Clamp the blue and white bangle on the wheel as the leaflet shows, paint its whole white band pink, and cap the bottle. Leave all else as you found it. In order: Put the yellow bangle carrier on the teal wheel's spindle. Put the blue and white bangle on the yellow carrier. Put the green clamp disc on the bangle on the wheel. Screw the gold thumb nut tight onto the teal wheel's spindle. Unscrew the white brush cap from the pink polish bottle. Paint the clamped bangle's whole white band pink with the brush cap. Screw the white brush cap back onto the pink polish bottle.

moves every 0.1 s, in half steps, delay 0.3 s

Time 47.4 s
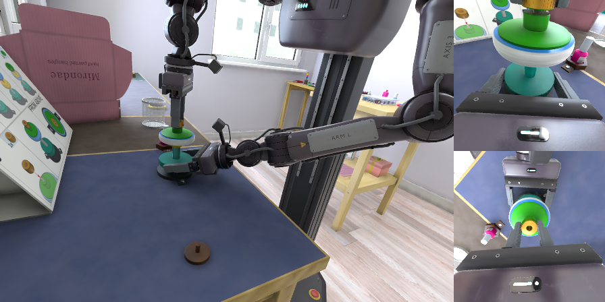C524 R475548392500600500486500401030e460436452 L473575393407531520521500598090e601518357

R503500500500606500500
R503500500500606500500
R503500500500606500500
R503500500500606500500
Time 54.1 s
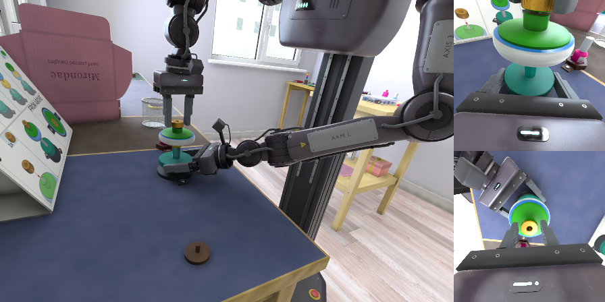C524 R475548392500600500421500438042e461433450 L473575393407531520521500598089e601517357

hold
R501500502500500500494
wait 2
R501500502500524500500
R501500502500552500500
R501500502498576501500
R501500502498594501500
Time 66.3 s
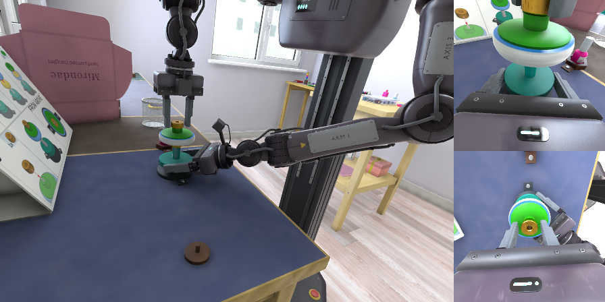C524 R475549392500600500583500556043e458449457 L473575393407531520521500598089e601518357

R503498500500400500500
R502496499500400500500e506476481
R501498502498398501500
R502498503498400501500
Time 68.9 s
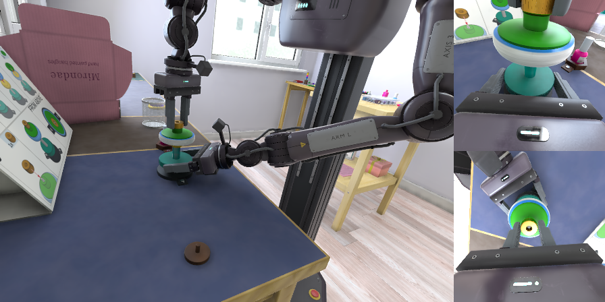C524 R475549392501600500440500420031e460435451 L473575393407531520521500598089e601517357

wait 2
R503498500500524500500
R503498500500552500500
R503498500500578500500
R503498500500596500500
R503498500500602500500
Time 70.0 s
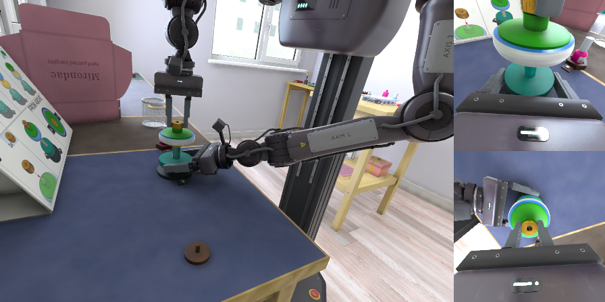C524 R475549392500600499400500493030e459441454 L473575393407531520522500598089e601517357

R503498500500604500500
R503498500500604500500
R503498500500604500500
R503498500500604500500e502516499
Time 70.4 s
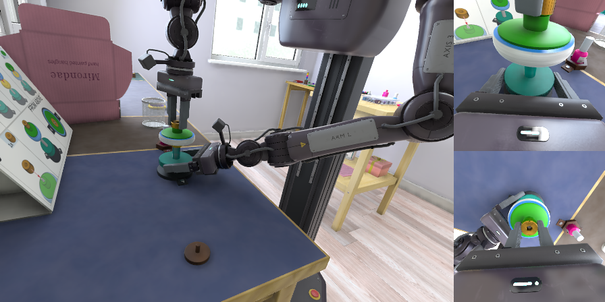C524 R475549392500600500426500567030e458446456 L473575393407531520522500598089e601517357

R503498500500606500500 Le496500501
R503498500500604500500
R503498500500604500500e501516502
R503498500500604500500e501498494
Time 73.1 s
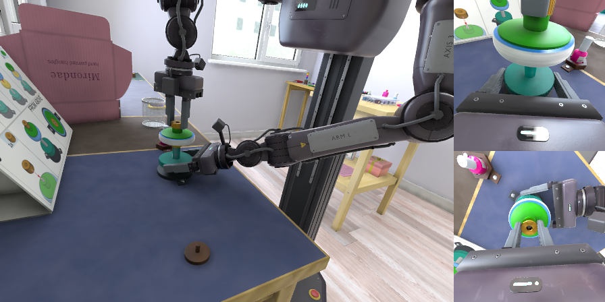C524 R475549392500600501593500463031e458453458 L473575393407531521522500597089e601517357

hold
hold
R501490502
R501480504e498480501
R498470514500504500500e497468510
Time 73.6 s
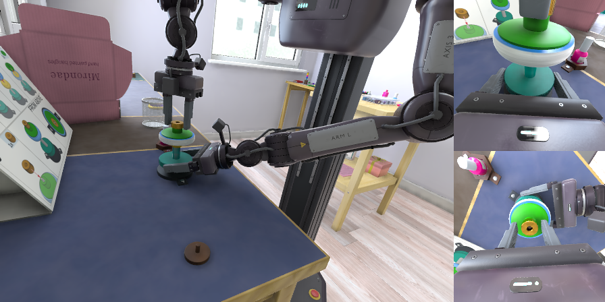C524 R475549392500600501593500463046e458453458 L473575393407531520521500598089e601518357

R493466527500508500491e494470526 Le497500500
R482474550500512500500e495484551
R475488568500514500500e496492570
R469506580500516500500
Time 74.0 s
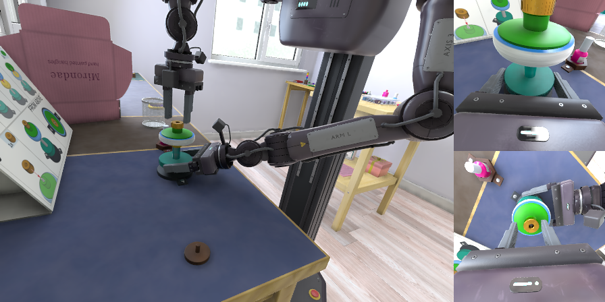C524 R474544394500600501592500461046e458450460 L473575393407531520521500598090e601517357

R466524589500518500500
R465532592500520500500
R466536589500520500500
R469540577500516500500
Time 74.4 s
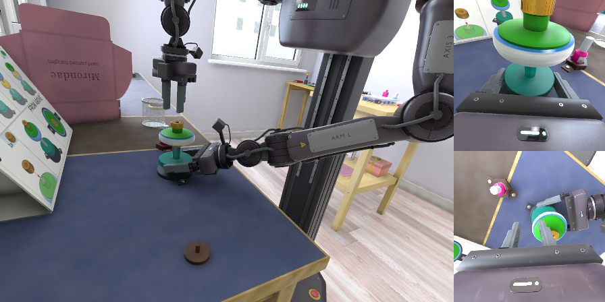C524 R468543410500600500587500450037e457447474 L473575393407531520521500598089e601518357

R476544559501514502500
R483542537501512502500e506510515
R491536521500508500500e501504502
R499524508e499506496
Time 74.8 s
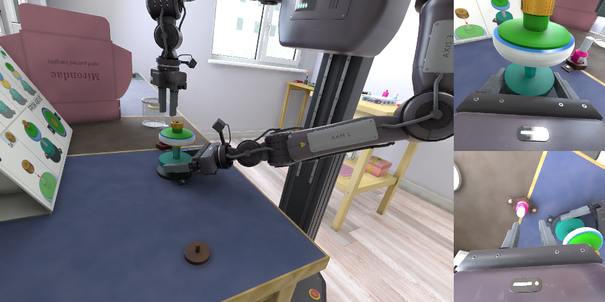C524 R460552428501600500579499439037e461450493 L473575393407531520521500598089e601518357

R501512502
R502504499
hold
hold
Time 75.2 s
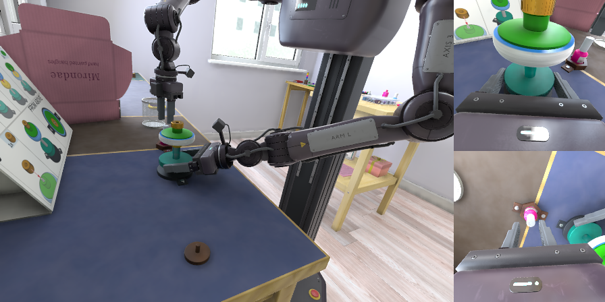C524 R458560432501600500576500435037e462452495 L473575393407531520521500598089e601517357

hold
hold
hold
R503498498
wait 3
R503502500
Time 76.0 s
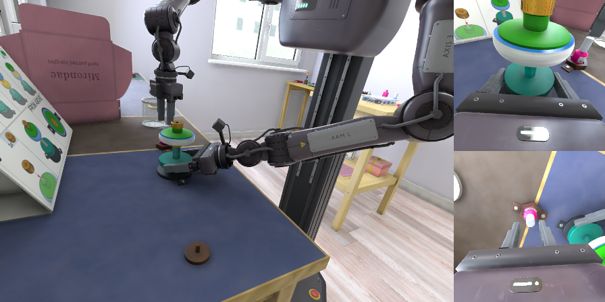C524 R458560432501600500576500435037e462453495 L473575393407531520521500598089e601517357

R504508499
R504516499
R503524498
R503530498
R503530500
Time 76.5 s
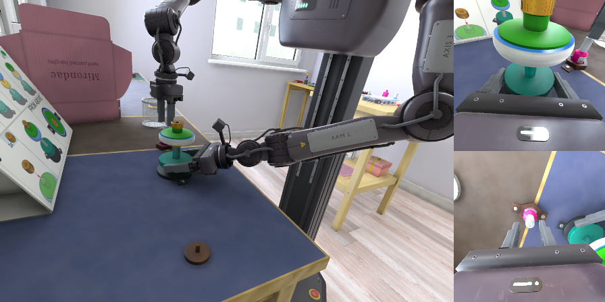C524 R458561432501600500576500435037e462453495 L473575393407531520521500598089e601517357

R503524500
R503516500
R504510499
R503506500
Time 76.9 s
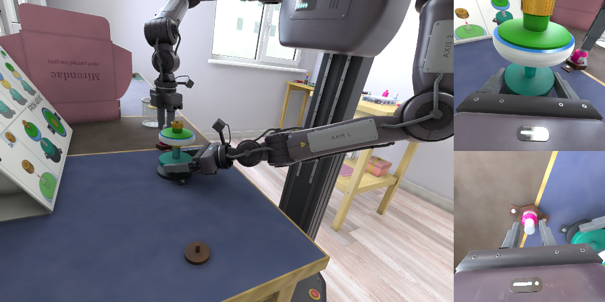C524 R458568431501600500576500435037e461456492 L473575393407531520521500598089e601517357

hold
hold
R503498500500500500477
hold
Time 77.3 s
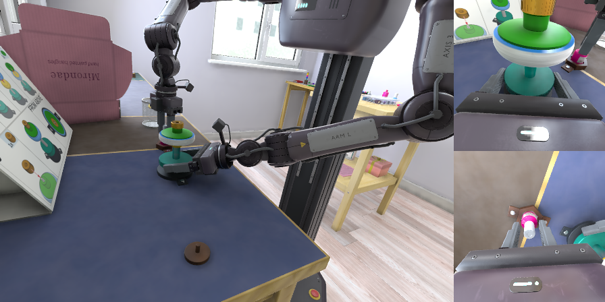C524 R458571431501600500576500435037e461457491 L473575393407531520521500598089e601517357

hold
hold
hold
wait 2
R502498499501500502493
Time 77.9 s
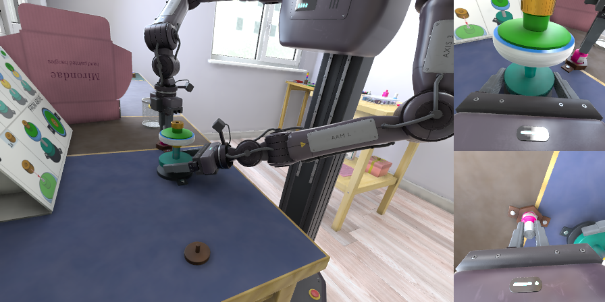C524 R459571431501600500576499435019e461457491 L473575393407531520521500598089e601517357

R502498499501500502504
hold
R503498500
hold
hold
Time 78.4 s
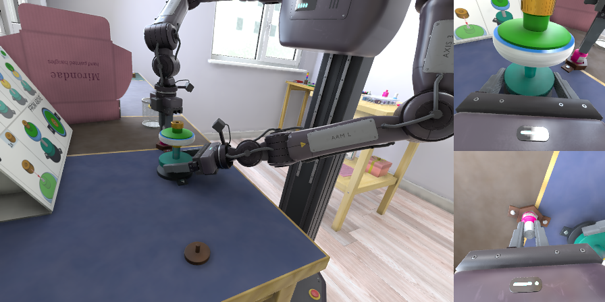C524 R458571431500600501576500435019e461457491 L473575393407531520521500598089e601517357

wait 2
R503498500498478501500
R503498500500450500500
R502498499500426500500e494486485
R502498499500410500500
R502498499500402500500
R502498499498400501500
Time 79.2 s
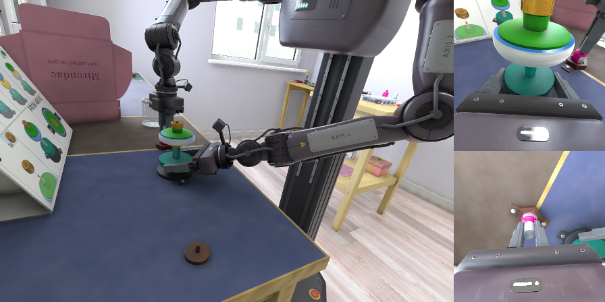C524 R459571431500600501587500450019e461457491 L473575393407531520521500598089e601517357

R503498500498400501500e500500500
R503496500500400500500
R503496500500400500500e500504497
R503498500500400500500
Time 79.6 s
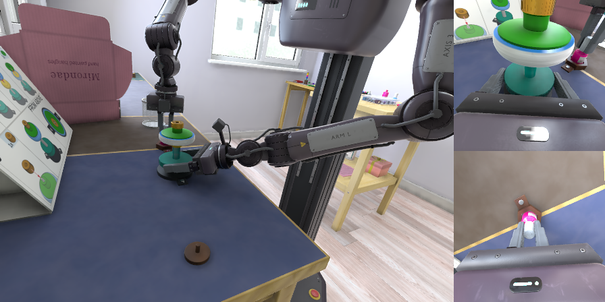C524 R458570431500600501598500520019e460454489 L473575393407531520521500598089e601517357

R503498500500402500500
R503498500500400500500e500502500
R504498499500400500500
R503498500500400500500e501506502
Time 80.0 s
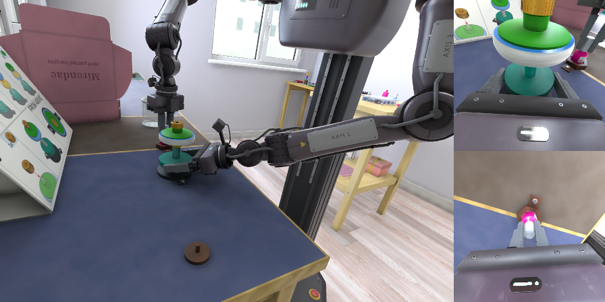C524 R458570431500600501557500582019e460454489 L473575393407531520521500598089e601517357

R503498500500400500500
R503498500500402500500
R503498500500402500500e499500496
R503498500500400500500
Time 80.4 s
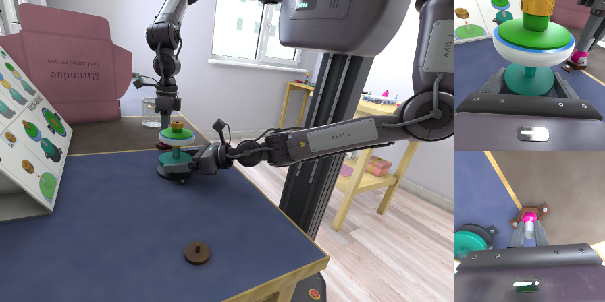C524 R458570431499600500484500599019e460454489 L473575393407531520521500598089e601517357

R503498500500400500500e499502496
R503498500502400499500
R503498500500400500500
R503498500500400500500e500502500
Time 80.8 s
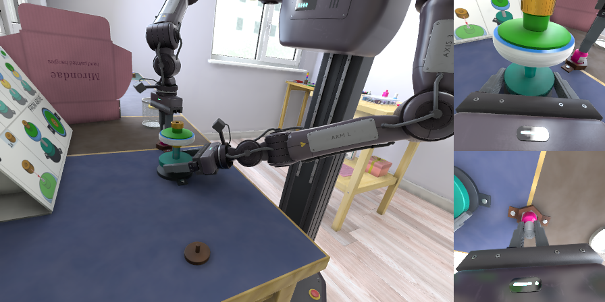C524 R458570431499600499420500560019e460454490 L473575393407531520521500598089e601517357

R503498500500400500500
R503498500500402500500e499500496
R503498500500400500500e499502496
R503498500500404500500
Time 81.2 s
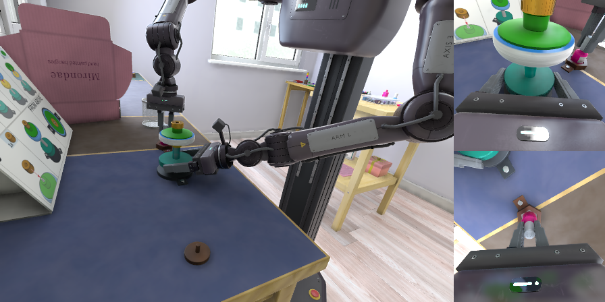C524 R458570431500600499401500488019e460453489 L473575393407531520521500598089e601518357

R503498500501420502500
R503498500501440502512
R501498502500466500500
hold
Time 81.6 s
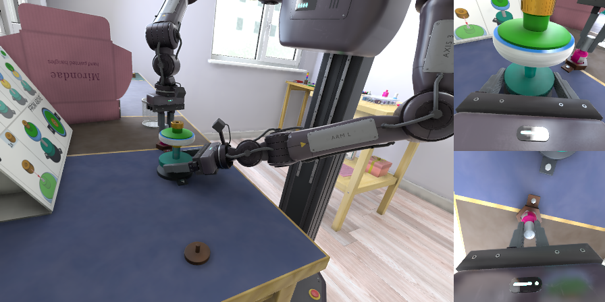C524 R459570431501600499436500423019e460453489 L473575393407531520521500598089e601517357

hold
hold
hold
hold
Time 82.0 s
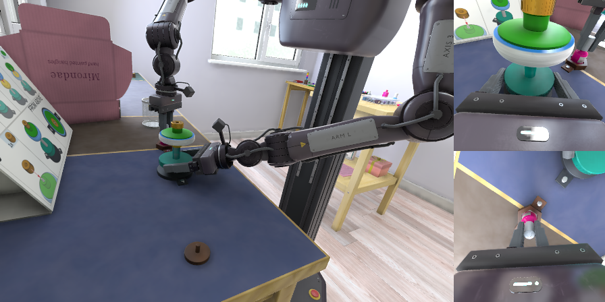C524 R459570431501600499461500408021e460452488 L473575393407531520521500598089e601517357

hold
R503498500500522500500
R503498500500548500500
R503498500500572500500
R502498499500588500500
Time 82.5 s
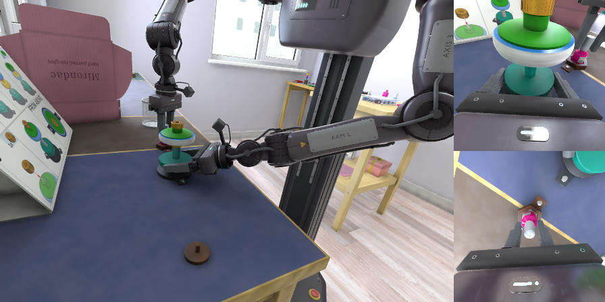C524 R458570431500600500458500409031e460452488 L473575393407531520521500598089e601517357

R503498500500596500500
R502498499500596500500
R503498500500596500500
R503498500500596500500
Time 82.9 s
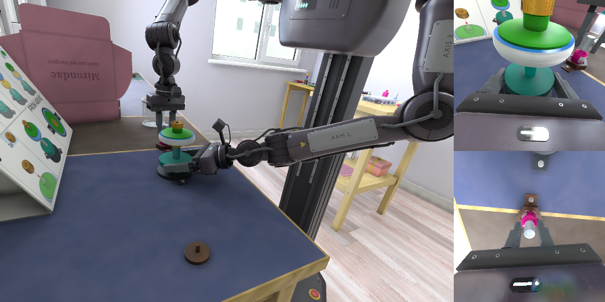C524 R458570431500600500415500447031e461454490 L473575393407531520521500598089e601517357

R504498499500596500500
R502498499501596502500e500508497
R502498499501596502500
R503500500500598500500
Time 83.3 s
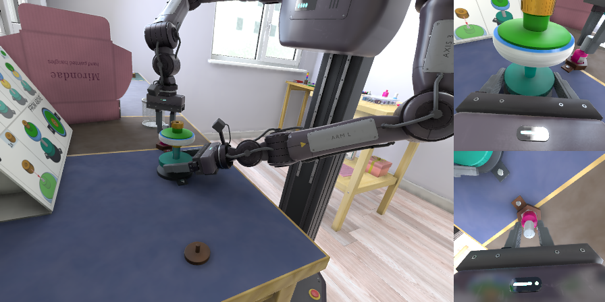C524 R458570431500600499402500519031e462457493 L473575393407531520521500598089e601517357

R503500500500598500500
R503498500500596500500
R503498500500596500500e501506502
R501498502500596500500
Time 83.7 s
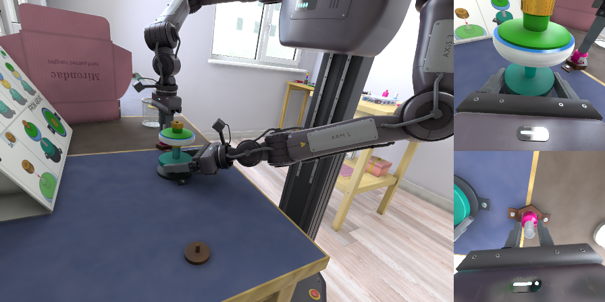C524 R458570431500600500441500580031e462460493 L473575393407531520521500598089e601517357

R503498500501596502500
R503498500501596502500
R502498499500596500500
R501498502500594500500e502506499
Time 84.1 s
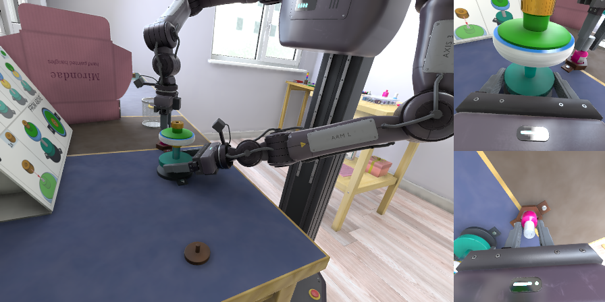C524 R458570431500600500510500599031e463462495 L473575393407531520521500598089e601517357

R503500500500578500500
R503498498500558500500
R503498500500532500500
R503498500
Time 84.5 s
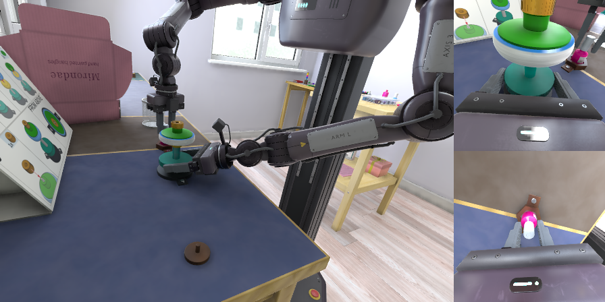C524 R458570431500600500573500568031e464464495 L473575393407531520521500598089e601517357

hold
R502498499500500500483
hold
hold
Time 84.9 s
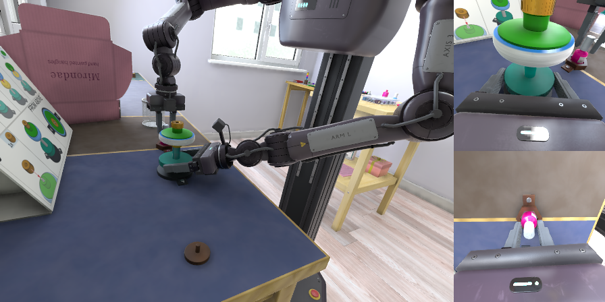C524 R459570431500600500585500552031e464465496 L473575393407531520521500598089e601517357

hold
hold
hold
R503498500500500500493
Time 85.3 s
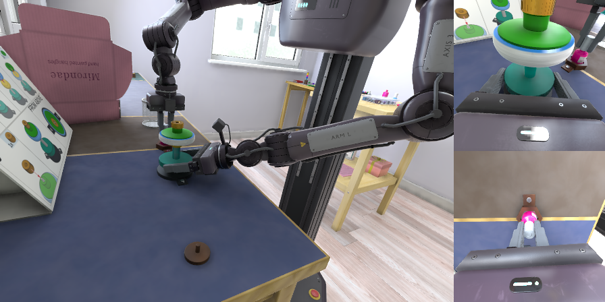C524 R458570431500600500585499552018e464465496 L473575393407531520521500598089e601517357

R503498500500500500504
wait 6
R503498500500476500500
R503498500500450500500
R503498500500428500500
R503498500498410501500
R503498500498402501500e493486490
R503498500501402502500
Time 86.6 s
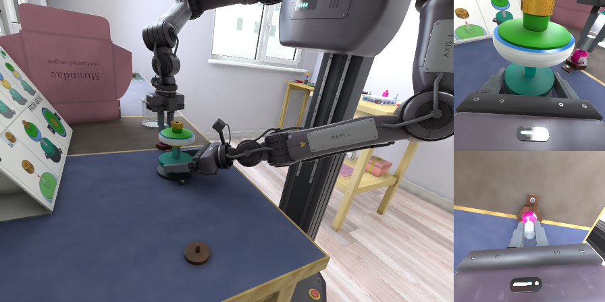C524 R458570431500600500569499572018e464464496 L473575393407531520521500598089e601517357

R503498500501402502500
R503498500500402500500
R503498500500400500500
R503498500500400500500
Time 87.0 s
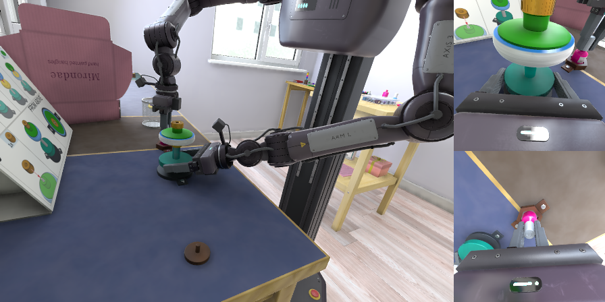C524 R458570431499600500502500600018e463462494 L473575393407531520521500598089e601518357

R503498500500402500500e493486488
R503498500500402500500
R503498500500402500500
R503498500500402500500
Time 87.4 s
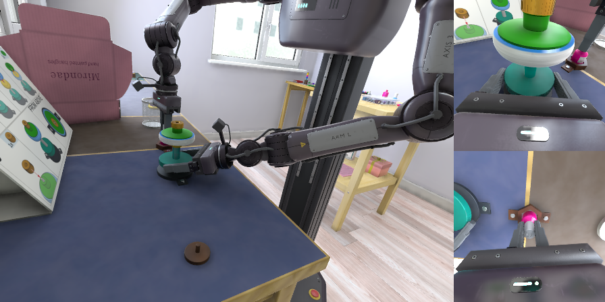C524 R458570431500600500433500574018e463460494 L473575393407531520521500598089e601518357

R503498500500400500500
R503498500500400500500
R503498500500400500500e494486485
R503498500500404500500
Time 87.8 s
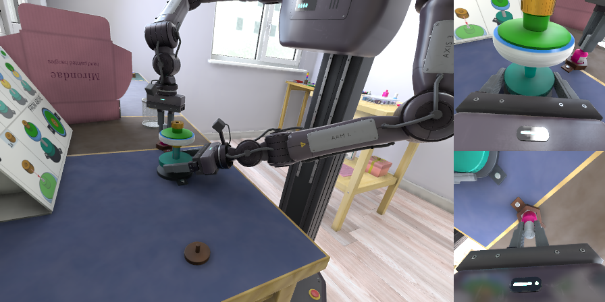C524 R458569431500600499400500508018e462457492 L473575393407531520521500598089e601518357

R503498500500422500500
R503498500500442500500
R503498500500468500500
hold
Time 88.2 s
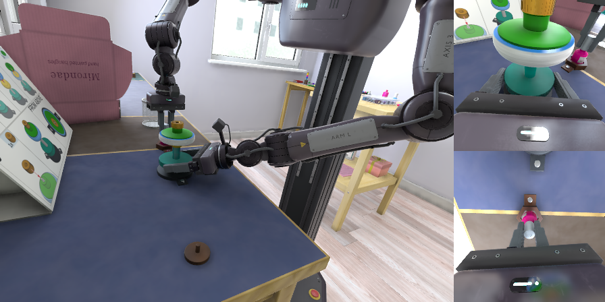C524 R459569431501600500421500439018e461455491 L473575393407531520521500598089e601517357

R502498499498498501500
hold
hold
R501496502
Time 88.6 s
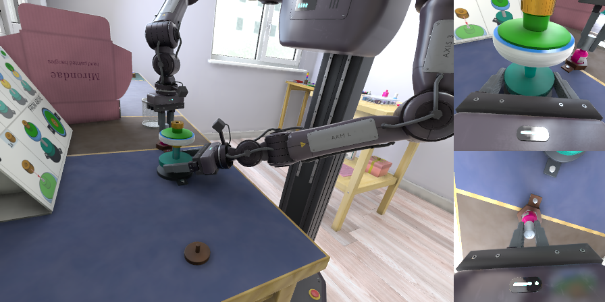C524 R459569431501600500435500424018e460454490 L473575393407531520521500598089e601517357

R501490502
R502482499
R503476500
R503470500
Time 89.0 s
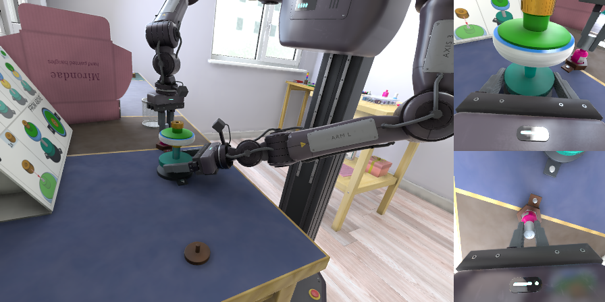C524 R459569431500600499435500424018e461454490 L473575393407531520521500598089e601517357

R503464500
R503462500
R503464500
R502472499
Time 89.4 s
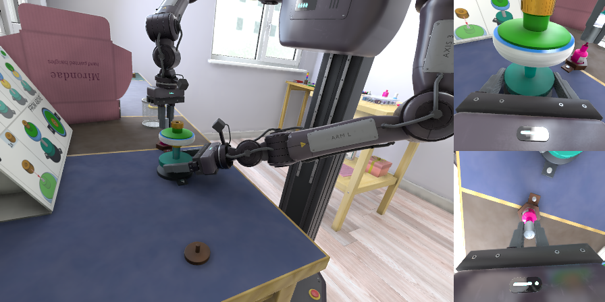C524 R458563431500600499435499424018e461452493 L473575393407531520521500598089e601517357

R503482500
R503490500
hold
hold
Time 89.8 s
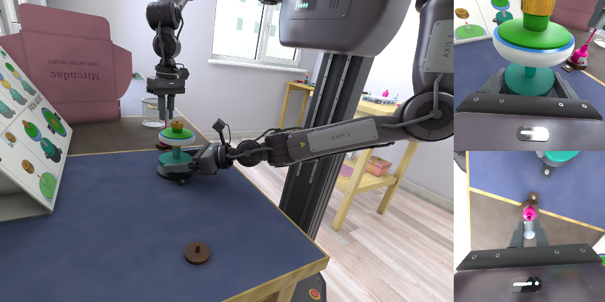C524 R459557431500600499435499424018e462449495 L473575393407531520521500598089e601517357

R503492500
R505484496
R515478484498500497500
R528476467495500494500
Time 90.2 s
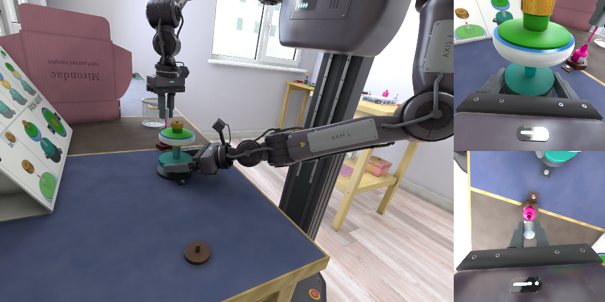C524 R459556431500600499435500424018e462449495 L473575393407531520521500598089e601517357

R541480448492500489500e488494467
R553486434489500485500
R557488429489500485500
R557490432489500485500
